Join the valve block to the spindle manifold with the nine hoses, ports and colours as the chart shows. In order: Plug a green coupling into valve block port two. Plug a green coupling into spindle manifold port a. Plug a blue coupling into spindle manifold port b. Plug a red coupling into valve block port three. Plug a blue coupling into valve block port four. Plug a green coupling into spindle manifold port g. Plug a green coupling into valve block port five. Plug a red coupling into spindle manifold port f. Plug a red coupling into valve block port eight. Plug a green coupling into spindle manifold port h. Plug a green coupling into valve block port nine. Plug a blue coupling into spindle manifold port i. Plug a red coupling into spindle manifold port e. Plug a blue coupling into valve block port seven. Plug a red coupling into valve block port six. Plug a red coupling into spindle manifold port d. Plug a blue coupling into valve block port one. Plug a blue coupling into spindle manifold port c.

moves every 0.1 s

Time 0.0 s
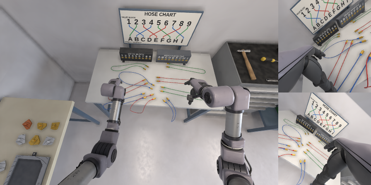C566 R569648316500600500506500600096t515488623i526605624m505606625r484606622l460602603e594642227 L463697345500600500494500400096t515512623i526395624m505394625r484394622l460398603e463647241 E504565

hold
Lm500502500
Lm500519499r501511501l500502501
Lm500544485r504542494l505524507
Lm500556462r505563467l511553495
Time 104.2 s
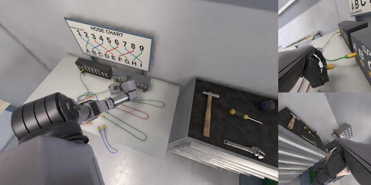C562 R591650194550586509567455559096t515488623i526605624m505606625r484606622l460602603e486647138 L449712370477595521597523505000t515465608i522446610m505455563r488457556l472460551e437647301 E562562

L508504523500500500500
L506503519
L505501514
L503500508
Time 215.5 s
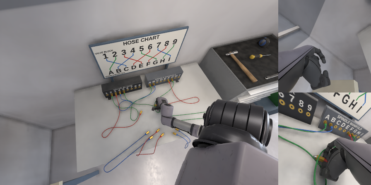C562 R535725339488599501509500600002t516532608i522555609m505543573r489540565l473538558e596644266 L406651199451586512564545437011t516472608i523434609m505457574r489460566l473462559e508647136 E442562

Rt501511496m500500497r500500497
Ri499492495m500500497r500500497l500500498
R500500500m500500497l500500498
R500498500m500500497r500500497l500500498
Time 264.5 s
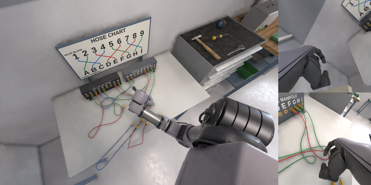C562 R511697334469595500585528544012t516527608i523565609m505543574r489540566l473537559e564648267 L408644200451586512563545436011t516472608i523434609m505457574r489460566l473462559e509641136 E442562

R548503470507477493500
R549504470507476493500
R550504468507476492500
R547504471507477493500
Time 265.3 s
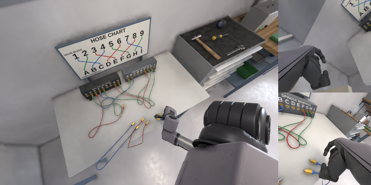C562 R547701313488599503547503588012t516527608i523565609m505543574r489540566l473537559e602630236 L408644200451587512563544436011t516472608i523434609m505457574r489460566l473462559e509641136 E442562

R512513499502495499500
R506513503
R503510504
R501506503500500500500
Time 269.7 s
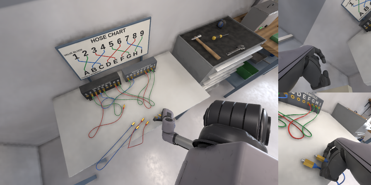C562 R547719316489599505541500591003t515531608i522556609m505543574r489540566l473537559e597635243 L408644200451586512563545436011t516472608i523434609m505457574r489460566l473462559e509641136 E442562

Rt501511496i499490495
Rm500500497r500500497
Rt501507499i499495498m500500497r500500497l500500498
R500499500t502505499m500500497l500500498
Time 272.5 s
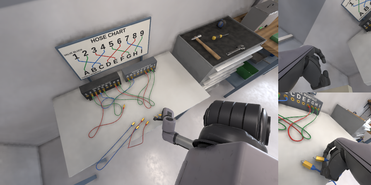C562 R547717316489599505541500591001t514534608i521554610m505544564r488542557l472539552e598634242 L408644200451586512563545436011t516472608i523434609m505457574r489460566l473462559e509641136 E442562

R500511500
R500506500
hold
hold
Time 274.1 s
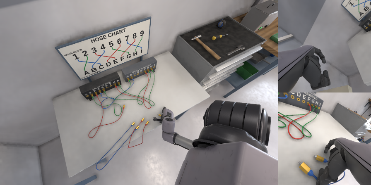C562 R547719316489599505541500591033t515512609i524577610m505543574r489540566l473537560e598635243 L408644200451586512563545436011t516472608i523434609m505457574r489460566l473462559e509641136 E442562

R500495499t500500499
R501488499500500500500t500502499
R503482499t500504499i500498500
R507480498t500507500i500495500
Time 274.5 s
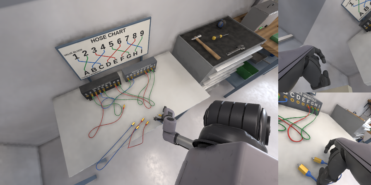C562 R548713315489599505541500591029t516515608i524576610m505543574r489540566l473537560e599633241 L408644200451586512563545436011t516472608i523434609m505457574r489460566l473462559e509641136 E442562

R511481495t500509500i499492500
R512485495t500511500i500495500
R511488495t500504500i500495500
R507493497i500496500
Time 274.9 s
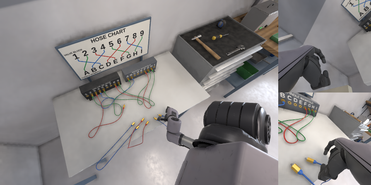C562 R552707313489599505541500591016t516525608i523569610m505543574r489540566l473537560e605629239 L408644200451586512563545436011t516472608i523434609m505457574r489460566l473462559e509641136 E442562

Rt500499500
Rt500501500i500498500
Rt500503500
Rt500501499i500498499
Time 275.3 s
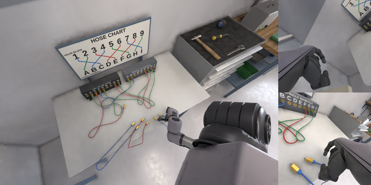C562 R553707313489599505541500591014t516525609i523566610m505543574r489540566l473537560e606628239 L408644200451586512563545436011t516472608i523434609m505457574r489460566l473462559e509641136 E442562

Rt500504498i499495498m500500498r500501498l500500498
Rt500501500i500500501m500501500r500501500l500500499
Rt500503500i500498500
Rt500500501i500503501m500500501r500500501l500500501
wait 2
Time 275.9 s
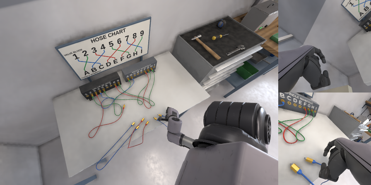C562 R553707313489599505541500591011t516528608i523565609m505544574r489541566l473537559e606628239 L408644200451586512563545436011t516472608i523434609m505457574r489460566l473462559e509641136 E442562

R498503501500498500500
R495507502500496500500
R491513504500494500500
R489516505500492500500
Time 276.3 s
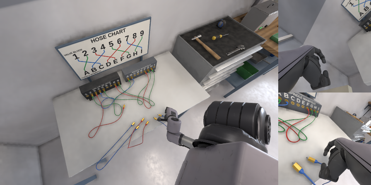C562 R551710314489599504536500593012t516528608i523566610m505543574r489541566l473538559e604630240 L408644200451586512563545436011t516472608i523434609m505457574r489460566l473462559e509641136 E442562

R489518505500492500500
R491517504500493500500
R494515502
R498510501
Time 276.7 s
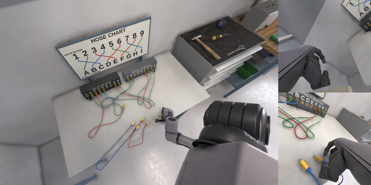C562 R547717316489599503527500596012t516528608i523566610m505543574r489541566l473538559e601633243 L408644200451586512563545436011t516472608i523434609m505457574r489460566l473462559e509641136 E442562

R500507500
R500504500
R500502500
hold
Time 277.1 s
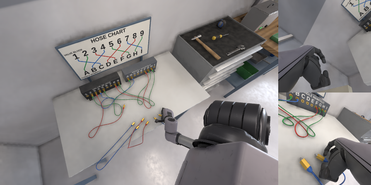C562 R547719316488599503527500596012t516528608i523566610m505543574r489541566l473538559e601633243 L408644200451586512563545436011t516472608i523434609m505457574r489460566l473462559e509641136 E442562

hold
Rt500502500i500498500
Rt500506500i500495500
Rt500505500
Ri500495500
Ri500495500
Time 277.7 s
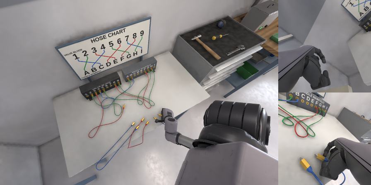C562 R547719316488599503527500596005t516533608i522561610m505543574r489541566l473538559e601633243 L408644200451586512563545436011t516472608i523434609m505457574r489460566l473462559e509641136 E442562

Rt500501500i500495500
Rt500498500i500499500
Rt501502498i500497498m500500499r500500499l500500499
Rt501507497i500494496m500500497r500500497l500500497
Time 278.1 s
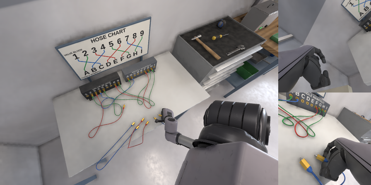C562 R547719316488599503527500596004t516532608i522558610m505543574r489541566l473538559e601633243 L408644200451586512563545436011t516472608i523434609m505457574r489460566l473462559e509641136 E442562

Rt501510496i499492495
Rm500500497r500500497
Ri500494497m500500497r500500497l500500498
Rt501503499i500497499m500500497l500500498
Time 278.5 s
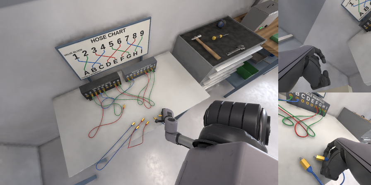C562 R547719316488599503527500596000t515535607i522556608m505544570r489541562l473538556e601633243 L408644200451586512563545436011t516472608i523434609m505457574r489460566l473462559e509641136 E442562

R500499500t501502500i500497500m500500497r500500497l500500498
R500496500m500500497r500501497l500500498
R500491500m500500497l500501498
R500487501t501505498i500495498m500500497r500501498
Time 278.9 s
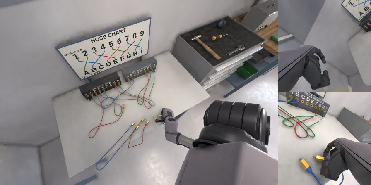C562 R547717316488599503527500596000t515534608i522556609m505544566r488541558l473538554e601633243 L408644200451586512563545436011t516472608i523434609m505457574r489460566l473462559e509641136 E442562

R500481504
R500477509m500501498r500501499l500501499
R501475518
R501476525
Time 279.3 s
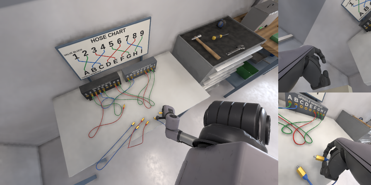C562 R547710318488599503527500596000t515534608i522555609m505544564r488542557l473539552e605631246 L408644200451586512563545436011t516472608i523434609m505457574r489460566l473462559e509641136 E442562

R501481524
R500487518
R499494509
hold
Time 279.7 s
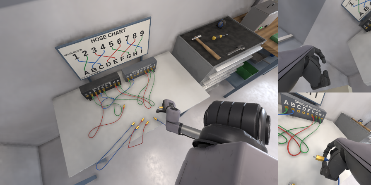C562 R547703327488599503527500596001t515534608i522555609m505545563r488543557l472539552e609630254 L408644200451586512563545436011t516472608i523434609m505457574r489460566l473462559e509641136 E442562

R500500500
hold
hold
hold
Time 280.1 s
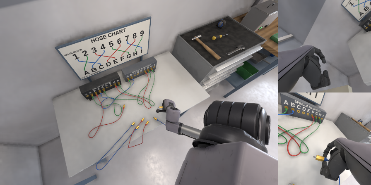C562 R547703327488599503527500596001t515534608i522555609m505545563r488543557l472539552e609630254 L408644200451586512563545436011t516472608i523434609m505457574r489460566l473462559e509641136 E442562

hold
hold
hold
R506502499
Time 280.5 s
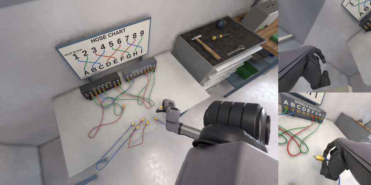C562 R547703327488599503527500596001t515534608i522555609m505545563r488543557l472539552e609630254 L408644200451586512563545436011t516472608i523434609m505457574r489460566l473462559e509641136 E442562

R513505497
R519510496
R520514496
R509517499
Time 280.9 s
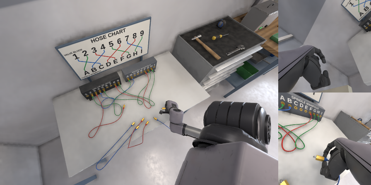C562 R554706326488599503527500596001t515534608i522555609m505545563r488543557l472539552e613627255 L408644200451586512563545436011t516472608i523434609m505457574r489460566l473462559e509641136 E442562

R498519501
R490521502
R490521502
R494517502
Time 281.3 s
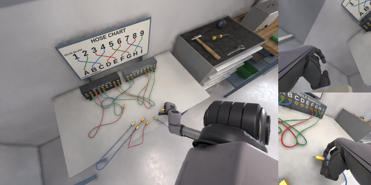C562 R552715326488599503527500596001t515534608i522555609m505545563r488543557l472539552e607631254 L408644200451586512563545436011t516472608i523434609m505457574r489460566l473462559e509641136 E442562

R498513501
R500508501
R501505500
hold
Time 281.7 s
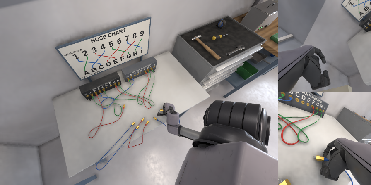C562 R551719327488599503527500596001t515534608i522555609m505545563r488543557l472539552e605633254 L408644200451586512563545436011t516472608i523434609m505457574r489460566l473462559e509641136 E442562

R500501500
hold
hold
hold
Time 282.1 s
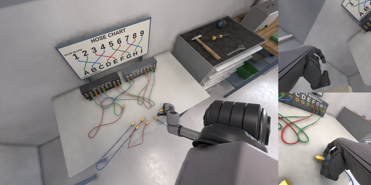C562 R551719327488599503527500596000t515534608i522555609m505545563r488543557l472539552e605633254 L408644200451586512563545436011t516472608i523434609m505457574r489460566l473462559e509641136 E442562

Rt501503499i500498499
Rt500501500i500499500
Rt500499500i500501500
hold
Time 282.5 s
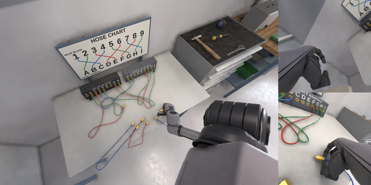C562 R551719327488599503527500596002t515534608i522556610m505545563r488543557l472539552e605633254 L408644200451586512563545436011t516472608i523434609m505457574r489460566l473462559e509641136 E442562

Rt500499500i500501500
Rt500498500i500501500
Rt500495500i500505500
Rt500490500i501511499m500499505r500499504l500499503
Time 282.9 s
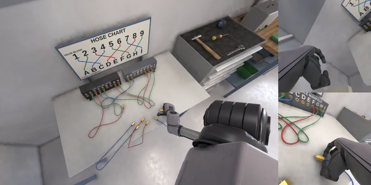C562 R551719327488599503527500596005t515532608i522558610m505545563r488543557l472539552e605633254 L408644200451586512563545436011t516472608i523434609m505457574r489460566l473462559e509641136 E442562

Rt500488501i501513499m500500506r500498506l500499505
Rt500489501i501512500m500500506r500498507l500498505
Rt501489501i501510500m500500506r500499505l500499504
Rt501490501i501507501m500499505l500500503
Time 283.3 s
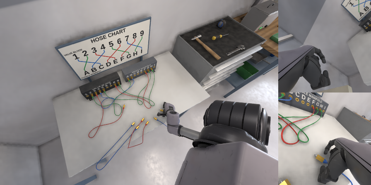C562 R551719327488599503527500596025t515519609i523573609m505544570r489540564l473537558e605633254 L408644200451586512563545436011t516472608i523434609m505457574r489460566l473462559e509641136 E442562

Rt500491501r500500502
Rt500494501i500501500l500500501
Rt500496501
hold
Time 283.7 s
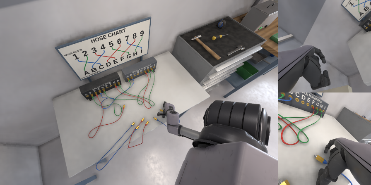C562 R551719327488599503527500596033t516512609i524577609m505543574r489540566l473538559e605633255 L408645200451586512563545436011t516472608i523434609m505457574r489460566l473462559e509641136 E442562

Rt500498501
Rt500499501
hold
Rt500500501
R500500499
R500497499t500500501
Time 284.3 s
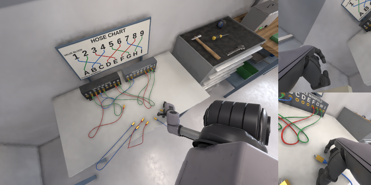C562 R551719327488599503527500596032t516513610i524577609m505543574r489540566l473537559e605633255 L408645200451586512563545436011t516472608i523434609m505457574r489460566l473462559e509641136 E442562

R501491499
R502484499t500502499
R507480499t500506498i500496500
R511480497t500509498i500493500
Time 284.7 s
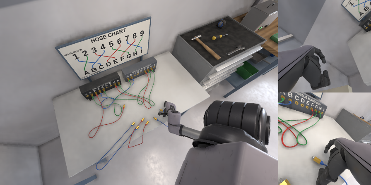C562 R552713326488599503527500596030t516515609i524576609m505543574r489540566l473537559e609630254 L408644200451586512563545436011t516472608i523434609m505457574r489460566l473462559e509641136 E442562

R513483496t500511499i499490500
R512487497t500506499i500495500
R508492498i500495500
R504496499i500498500
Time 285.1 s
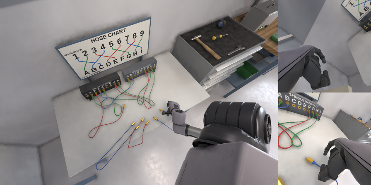C562 R557707325488599503527500596016t516524608i523567609m505543574r489540566l473537559e615625255 L408644200451586512563545436011t516472608i523434609m505457574r489460566l473462559e509641136 E442562

Rt500501500
Rt500502500
Rt500499500i500499500
Rt500502500i500496499m500500499r500500499l500500499
Ri500500501m500500501r500499500l500500501
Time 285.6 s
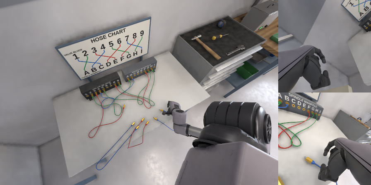C562 R557707325488599503527500596015t516525608i523565609m505543574r489540566l473537559e616624255 L408644200451586512563545436011t516472608i523434609m505457574r489460566l473462559e509641136 E442562

Ri500498500m500501500r500499500l500501500
Ri500502500m500500501r500500501l500500501
Ri500501500
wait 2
R498501500500503500500
R496502500500507500500
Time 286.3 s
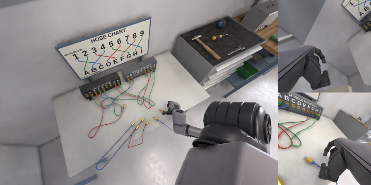C562 R557707325489599503529500596012t516527608i523565610m505543575r489540566l473538560e615625255 L408644200451586512563545436011t516472608i523434609m505457574r489460566l473462559e509641136 E442562

R491504500500514501500
R489507500500520500500
R488512501500520500500
R489516501500516500500
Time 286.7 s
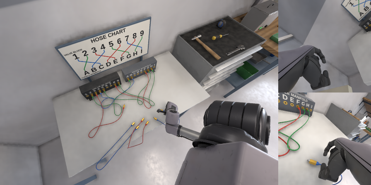C562 R553710325489599506551500586012t516527608i523565610m505543575r489540566l473538560e605633252 L408644200451586512563545436011t516472608i523434609m505457574r489460566l473462559e509641136 E442562

R493517501500509500500
R496517501
R498514501
R500510500
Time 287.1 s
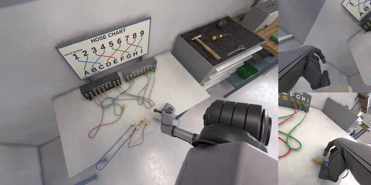C562 R551717326489599507557500582012t516527608i523565610m505543575r489540566l473538560e598637252 L408644200451586512563545436011t516472608i523434609m505457574r489460566l473462559e509641136 E442562

R500506500
R500504500
hold
R500501500
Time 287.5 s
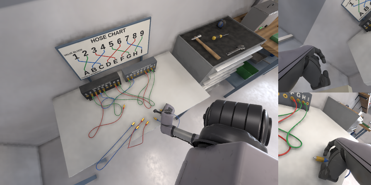C562 R551719326489599507557500582012t516527608i523565610m505543575r489540566l473538560e597637252 L408644200451586512563545436011t516472608i523434609m505457574r489460566l473462559e509641136 E442562

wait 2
Rt500502500i500498500
Rt500505500i500495500
hold
Ri499495500
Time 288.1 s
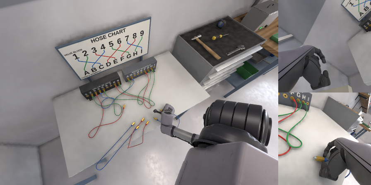C562 R551719326489599507557500582007t516531608i522561610m505543575r489540566l473538560e597637252 L408644200451586512563545436011t516472608i523434609m505457574r489460566l473462559e509641136 E442562

Rt499502500i499495500
Ri499495500
Rt500503501i500495500
Rt501500500i500499499l500500499
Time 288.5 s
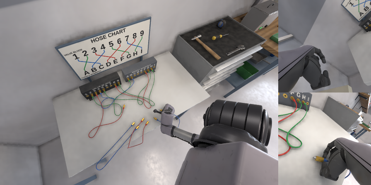C562 R551719326489599507557500582002t515532608i522556610m505543575r489540566l473538560e597637252 L408644200451586512563545436011t516472608i523434609m505457574r489460566l473462559e509641136 E442562

Rt501502499i500497498m500500498r500500498l500500498
Rt501503497i500497497m500500497r500500497l500500497
Rt500505498i499495498m500500497
Rm500500497r500500497l500500497
